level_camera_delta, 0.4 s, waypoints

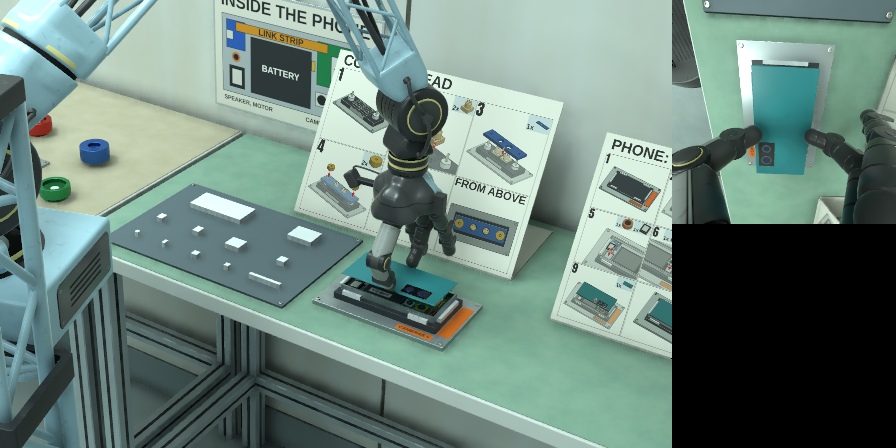R 130 915 1472, 1 100 0, 53 0 85, 54, tips 0 -40 166, 30 105 171, 0 37 169, -30 105 171. Camera 975, 2 49 87, 100 -3 0

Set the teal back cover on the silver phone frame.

R500502500501500500496t500501500i500501499m500497499r500501499
